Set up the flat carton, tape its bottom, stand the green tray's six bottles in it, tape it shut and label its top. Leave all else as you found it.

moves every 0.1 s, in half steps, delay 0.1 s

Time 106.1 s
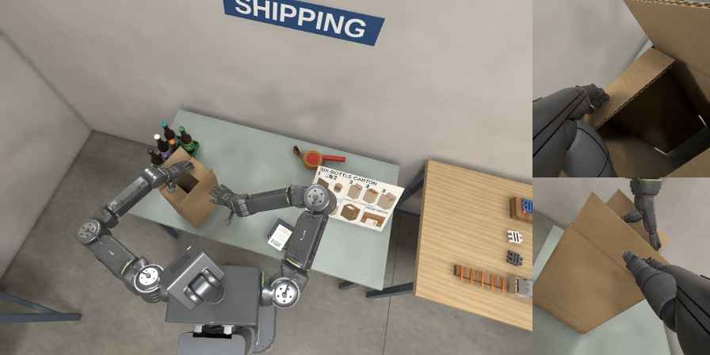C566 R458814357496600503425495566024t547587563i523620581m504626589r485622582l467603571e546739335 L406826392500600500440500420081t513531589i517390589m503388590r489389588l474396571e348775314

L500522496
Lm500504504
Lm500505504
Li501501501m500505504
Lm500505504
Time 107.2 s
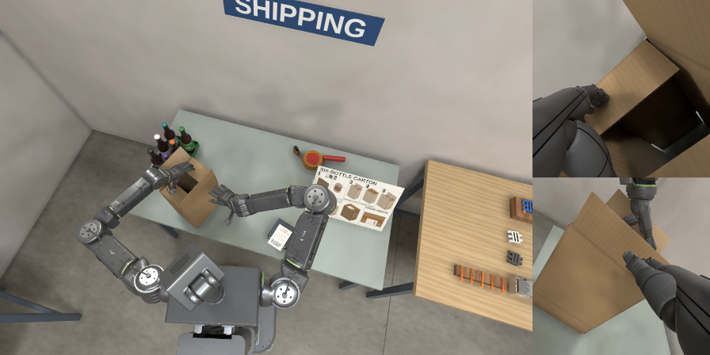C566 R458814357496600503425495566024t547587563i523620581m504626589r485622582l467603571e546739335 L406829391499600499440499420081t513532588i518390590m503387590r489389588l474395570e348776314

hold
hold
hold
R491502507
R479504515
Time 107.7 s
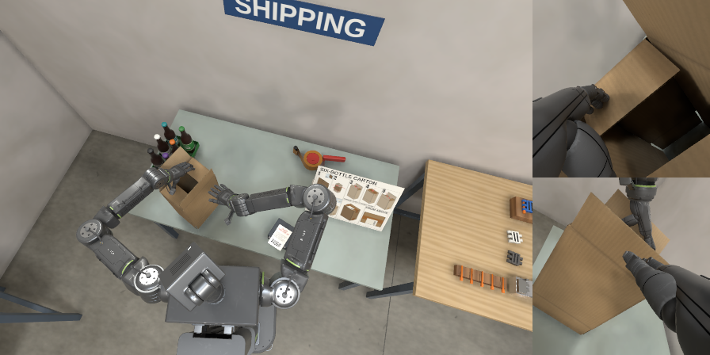C566 R458814357496600503425495566024t547587563i523620581m504626589r485622582l467603571e546739335 L406829391499600498440498420081t513532588i517390590m504390591r489389588l474395569e348776314

R459508529 Lt500499502m500505503
R446510540
R438508545
R438504545
R439504543 Lm500504502
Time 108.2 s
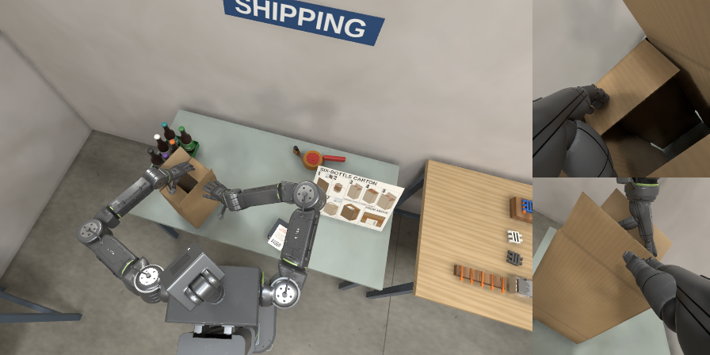C566 R450815363496600503425495566024t547587563i523620581m504626589r485622582l467603571e538740338 L406829391499600498440498420081t513531589i517390590m504391592r489389588l474395569e348776315

R442508542
R446520540m500503497 Lt500499501m500503502
R449532539m500503496
R457546533m500503496e458558519 Lm501500501
R466556526m500502497 Lt505500500m502499500
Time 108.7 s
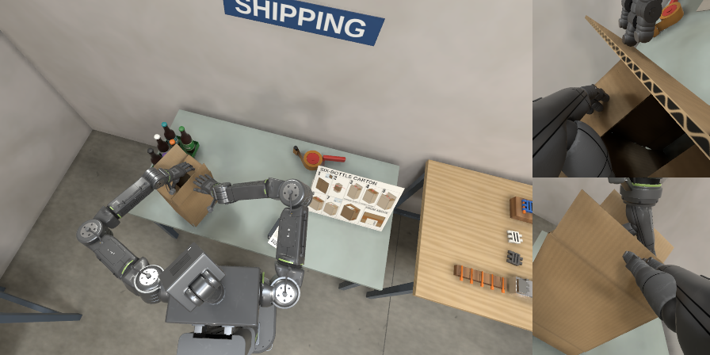C566 R439818371495600504425494566024t547587563i523620581m503628587r485622582l467603571e527743341 L406829391498600498440497420081t509531589i517390590m502393592r489389588l474395569e348776315

R478562517m501502496 Lm502499500
R488562509m501502496 Lt507500500m503498500
R495554504m501501497 Lt508500501
R496544502m501500499 Lt510500501m503499500
R496532502m501499500 Lt511500501m503499500
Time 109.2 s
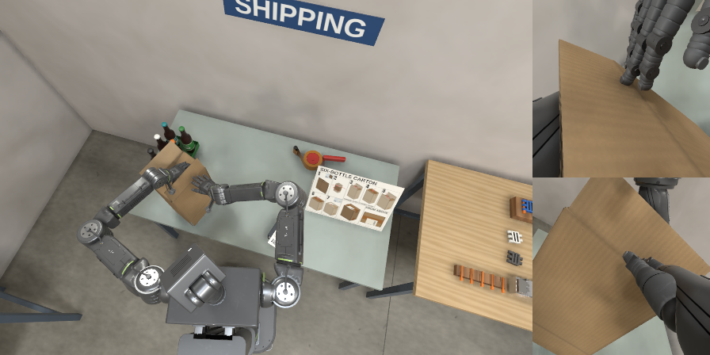C566 R436826374493600506426491566027t547587563i523620581m503632581r485622582l467603571e523754344 L406829391498600498440497420081t507531588i517390590m502390592r489389588l474395569e349776315

Rm501497502 L503510499t513500501m504499500
R497520501m501496504 Lt514500501m504499500
Rm501495505 Lt515500501
Lt514500501
Lm503499500
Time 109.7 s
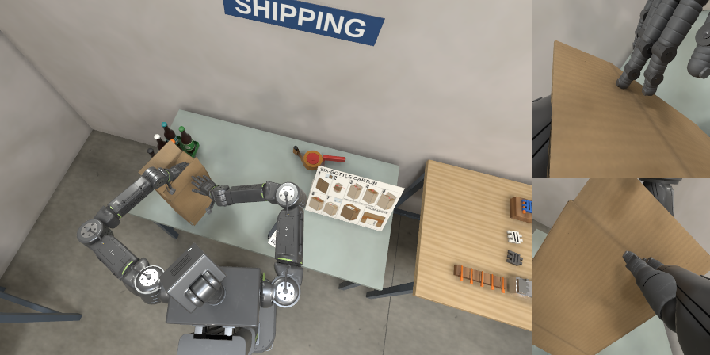C566 R435829374492599507426489566030t547587563i523620581m504638572r485622582l467603571e524757344 L406829391498600498440497420081t513532588i517390590m503389591r489389588l474395569e349776315

Rm500490513 Lt511499501
R501510498m500487516
R502506497m500487517 L505504496t510499501
R505502496m500487517 L505498496m503500499
R508492491m500491512 L508490495
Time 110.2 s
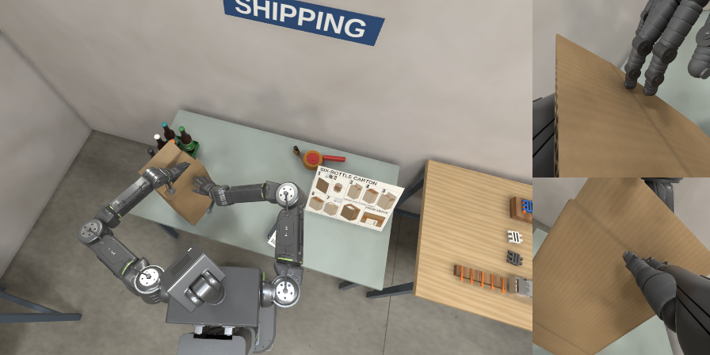C566 R435829374492600506426490566025t547587563i523620581m503629583r485622582l467603571e524757344 L406829391498600497440497420081t518532589i517390590m504389591r489389588l474395569e349776315

R515482486m501494508 L507480492t503499501
R522484478 L511472490t502499501m501500501
R529486475 L511466490t493500500m499500501
R534488471m502496505 L509462493t491500500m498500501
R536490471 L502460497m497501500
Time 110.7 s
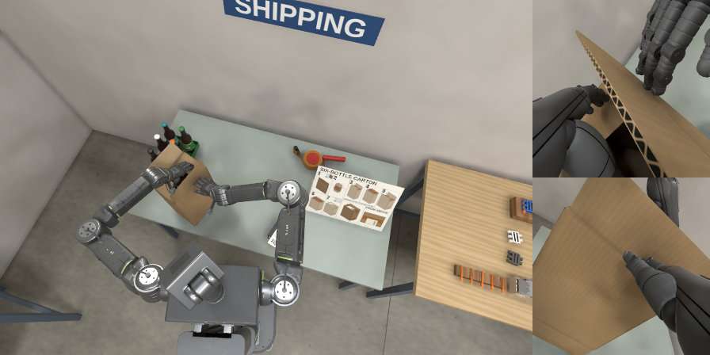C566 R438826372495600504425493566022t547587563i523620581m503624590r485622582l467603571e526753343 L407825391499600498440497420081t519531589i517390590m506389591r489389588l474395569e348775314

R536492471m501502498 L497460501
R538490472m500502498 L495460504m499500500
R539482470m499504496 L495464504
R543470467m499505495 L496470502t499500499
R548456463m499505495
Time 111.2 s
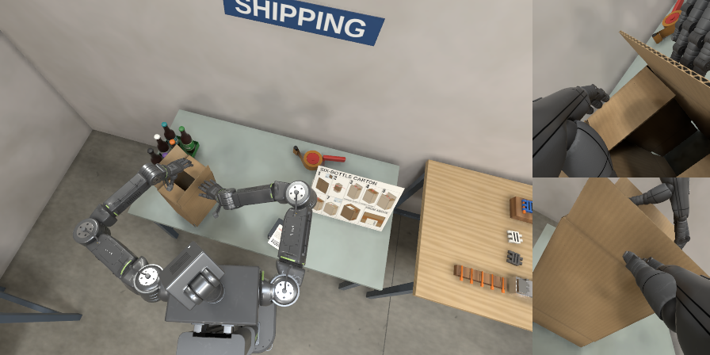C566 R444825367496600504425494566023t547587563i523620581m504625590r485622582l467603571e533751342 L406819391499600498440497420081t514531589i517390590m503389591r489389588l474395569e348772314

R549444462m500503497 L501488498
R545444464
R536452471
R526468480
R514482488
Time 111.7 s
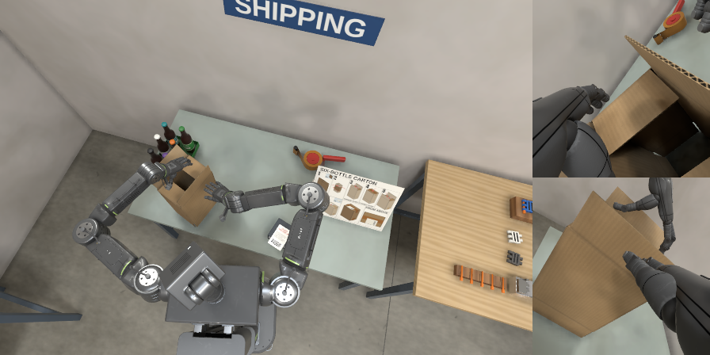C566 R453815361495600504425494566025t547587563i523620581m504629585r485622582l467603571e542744338 L406816391499600498440497420081t513531588i517390590m503389591r489389588l474395569e348772314

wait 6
R502500497
hold
hold
R478502489500498500500 L495506492500498500500
R454506484500496500500 L489514487501498498500
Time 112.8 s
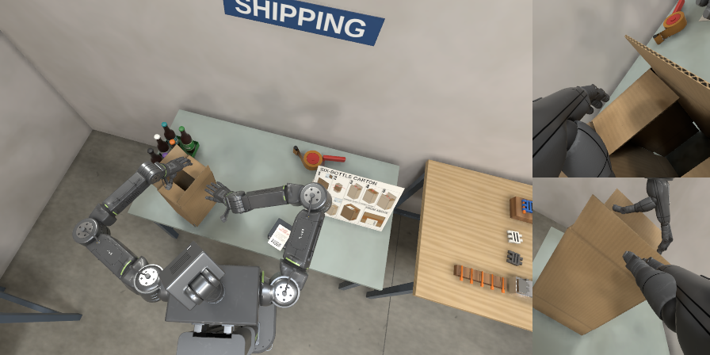C566 R454814360496600503425495566025t547587563i523620581m504629585r485622582l467603571e544743337 L406816391499600498440497420081t513531588i517390590m503389591r489389588l474395569e348772314

R432510478500494500500 L480528479504496498500
R425512478e427510524 L472538474504494498500
R443508482 L473544475
R468504488502498501500 L482544480
R488500493 L492542486
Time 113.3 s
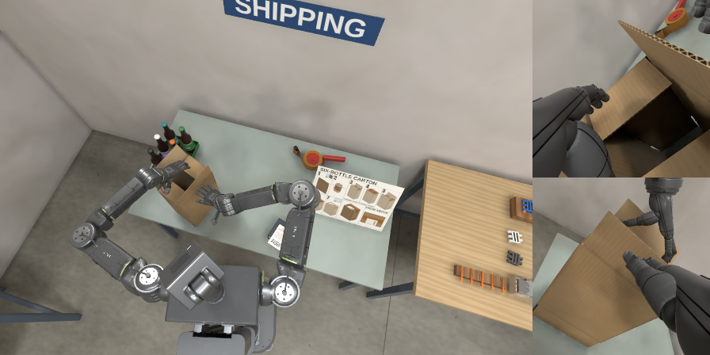C566 R445815357496600503424495564025t547587563i523620581m504629585r485622582l467603571e533744340 L403821389500600499442499418081t513531588i517390590m503389591r489389588l474395569e345773310

L498536492
L500530496
L500522496
hold
Lt501500501
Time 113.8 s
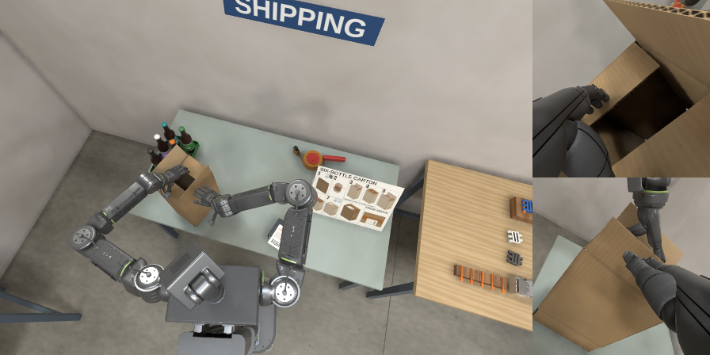C566 R442816357496600503423494564025t547587563i523620581m504629585r485622582l467603571e532744341 L401828387500600499443499418081t513531588i517390590m503389591r489389588l474395569e344775308

hold
hold
Lt500499501
L501506498504500498500
hold
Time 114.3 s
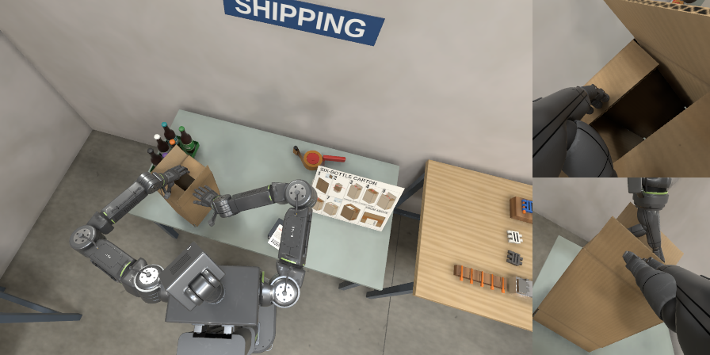C566 R442816356496600503423494564025t547587563i523620581m504629585r485622582l467603571e532744341 L401829387499600498443498418081t513532588i517390590m503389591r489389588l474395569e345775309

L502506497
R502500501
R502500501 Lt499499502
hold
hold
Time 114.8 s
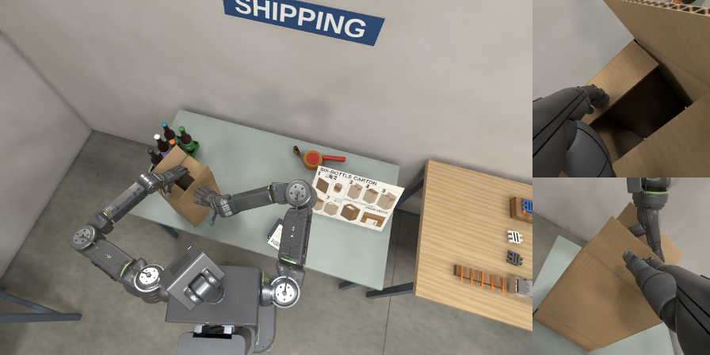C566 R442816357496600503423494564025t547587563i523620581m504629585r485622582l467603571e532744341 L401828387499600499443499418081t513532588i517390590m503389591r489389588l474395569e344775309

hold
R495496504500498500500
R488494509
R476492516
R468494523500498500500
R463500527
R459508529 Lt500498502
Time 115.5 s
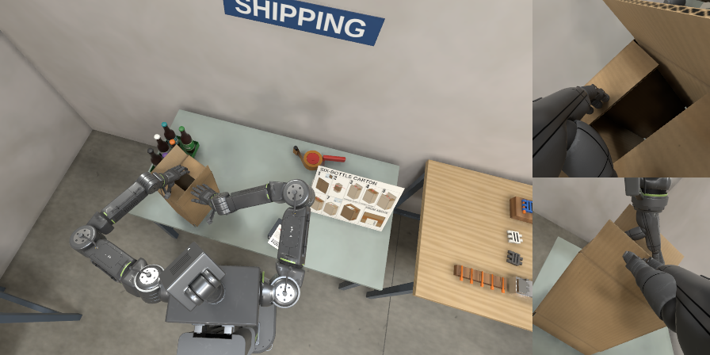C566 R439815359496600503423495563025t547587563i523620581m504629585r485622582l467603571e529744341 L401828387499600499443498418081t513532589i517390590m503389591r489389588l474395569e345775309

R460518527
R462526524m501500500
R468528518 Lt505499502
R477526512m504500500
R484520507m504500500 Lt508499502
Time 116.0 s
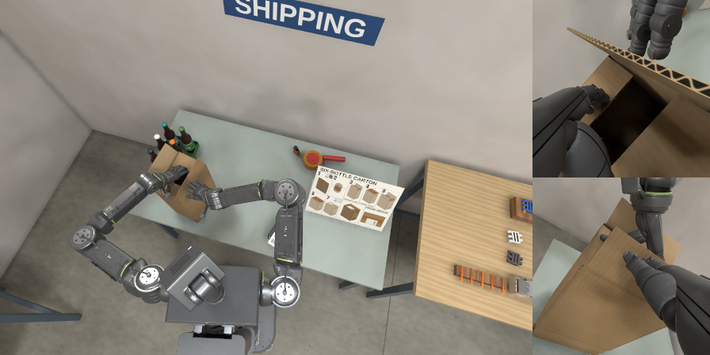C566 R432818364495600503423494563025t547587563i523620581m500629585r485622582l467603571e522747343 L401829387499600499443499418081t507531589i517390590m503389590r489389588l474395569e344775308

Lt509499502m501501501
Rm505498502 Lt510499502
Rm506498502 Lt511499502m501502501
Rm506498502 Lt511499502
Rm507498502 Lt511499502m502502501
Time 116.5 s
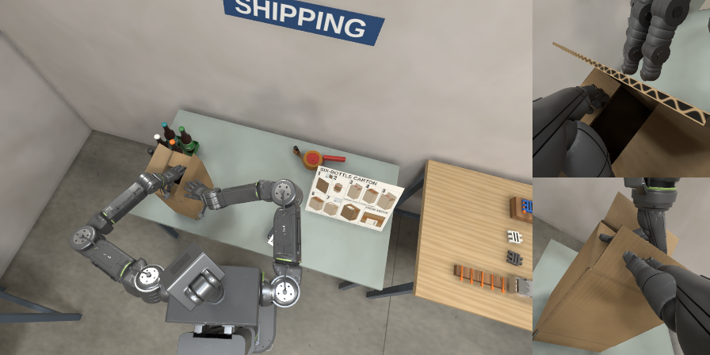C566 R430820365495600504423493563025t547587563i523620581m500630584r485622582l467603571e520749343 L401828387500600500442499418081t509531589i517390590m503388590r489389588l474395569e344775308

R500502496m508498503 Lt511499502
R504498493
R508494491m509498503 Lt509498501
R515486486m508499501
R520478482m508500500 Lt507498501
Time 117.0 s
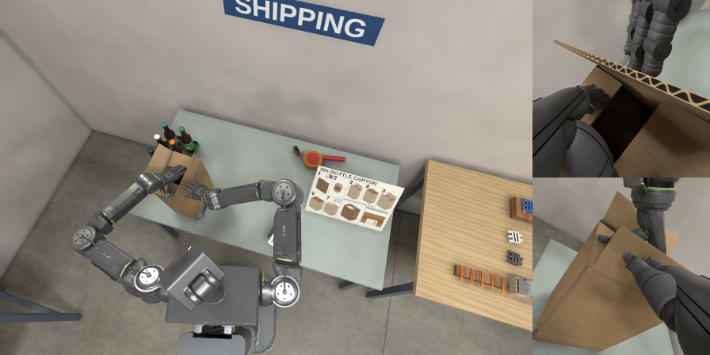C566 R430819365495600504423493564024t547587563i523620581m503627588r485622582l467603571e520749343 L401828387500600500442499418081t515532589i517390590m504390590r489389588l474395569e344775308

R528476477m507500500 Lt505498502
R533478476 Lt503498502m498501501
R540482473m503501498 L502506497t502497502
R543488472m496501498 Lt500497503
R546494467m494500500 Lt500497503m497501502
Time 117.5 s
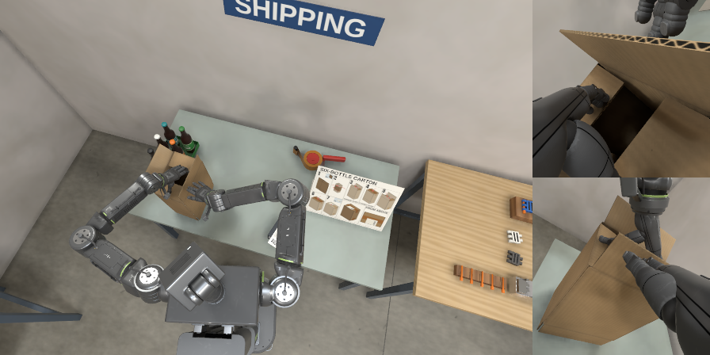C566 R436816361495600504422494563023t547587563i523620581m511626589r485622582l467603571e525745342 L401829387500600499442499418081t518532588i517390590m505389591r489389588l474395569e344775308

R542500462m494503496 Lt499497503m497501501
R523502451 Lt498497503
R497504440 Lt498497503
R472502430 Lt498497503
R456502427 Lt497497503
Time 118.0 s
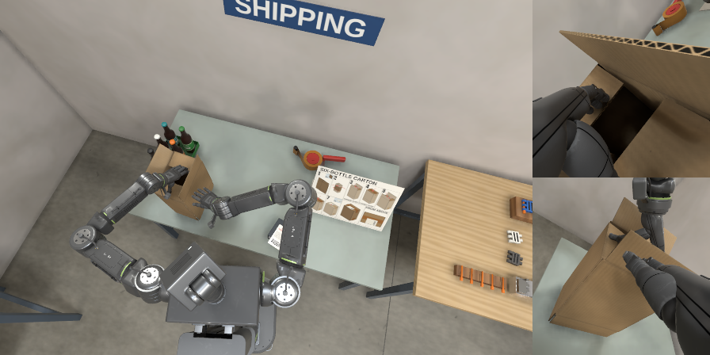C566 R441815353495600504422494563023t547587563i523620581m504626589r485622582l467603571e531745341 L401828387500600499443499418081t515532588i517390590m503389591r489389588l474395569e344775308

R456500434m500499500
R463500445m500503496e452500506 Lt497497503m500502501
R478500463
Lt497497503
hold
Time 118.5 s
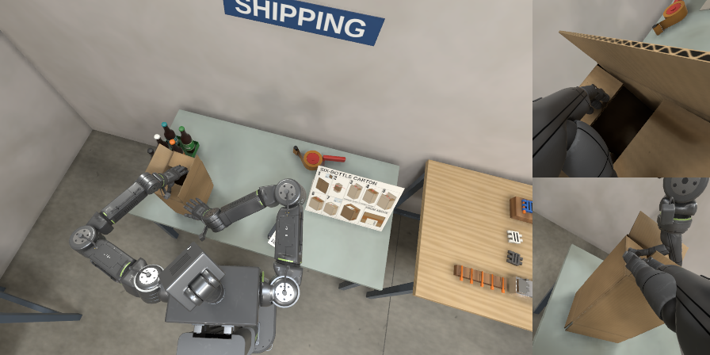C566 R433816342496600503422495563023t547587563i523620581m504626589r485622582l467603571e523746343 L401828387500600499443499418081t514532589i517390590m502389591r489389588l474395569e344775308

Lm501501501
Rm500499500 Lt497497503
Rm500502497
Lm501501500
L501500498m501501500
L501492498
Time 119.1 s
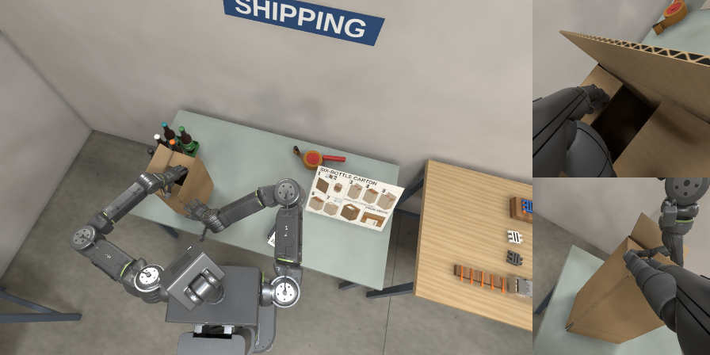C566 R433816342496600503422495563023t547587563i523620581m504625590r485622582l467603571e522746343 L401828387500600499443499418081t513531589i517390590m503389591r489389588l474395569e344775308

L501480498m501501501
R502500501 L499468502501498498500
R505502510500498500500 L494456517499488495500m500499500
R510508522500494500500 L487446537498474492500t500499500
R518516544500490500500 L480438556496464488500t501502498
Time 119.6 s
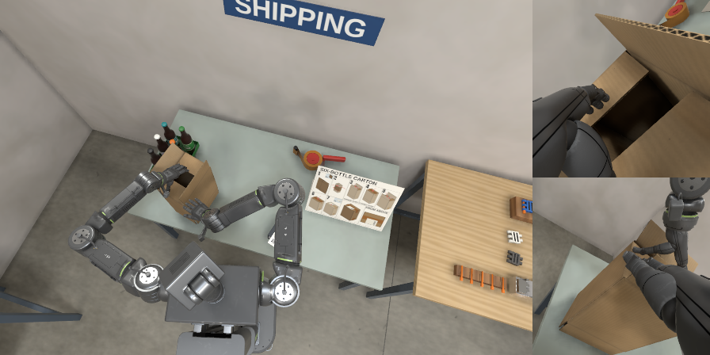C566 R433816342496600503422495563023t547587563i523620581m504626590r485622582l467603571e522746343 L401826387500600499443499418081t511529591i517390590m504390592r489389588l474395569e344774308

R524522561500486500500 L475434564494458487500t502502498e516484531
R527526575500484500500 L465422563494462487500e515476530
R528528578502484501500 L453412556496470491500t501501499
R529528580502484501500 L428418546499482495500
R527528579502484501500e521522501 L406434539
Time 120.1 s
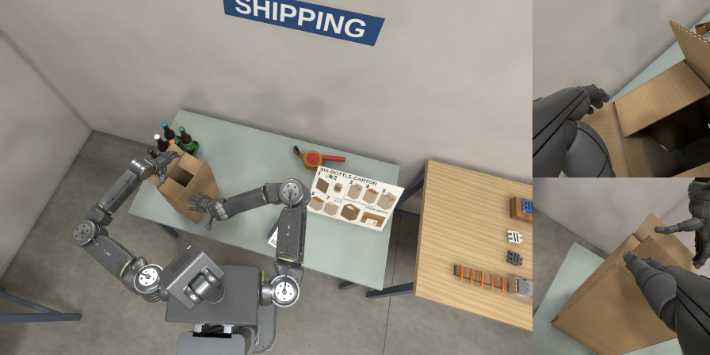C566 R437820353496600502417495556023t547587563i523620581m504626590r485622582l467603571e527747342 L395812399509600496465500406081t513531590i517390590m504389591r489389588l474395569e346770313

R529530580502484501500e513518501 L383462539
R529530580500482500500e505520503 L373486540
R530530581502482501500e505524503 L381520538
R527528579502484501500e504536505 L400548531
R526524569502486501500 L429566520
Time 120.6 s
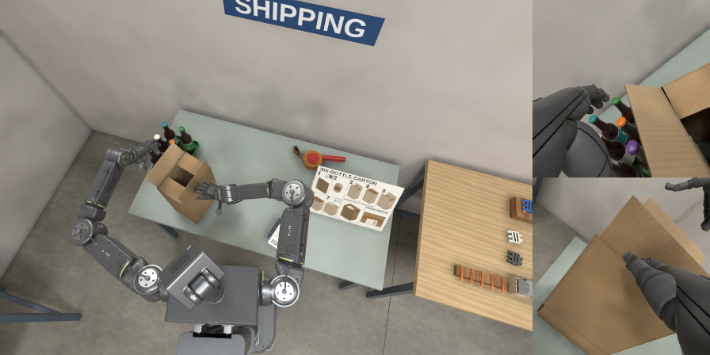C566 R441826369496600502411496546023t547587563i523620581m504626590r485622582l467603571e529749342 L374805407511599496468500405081t513531589i517390590m504389591r489389588l474395569e347768314

R521520555502488501500 L458568512
R514512534e505542503 L479552504
Rm499503496
hold
Rm499503496
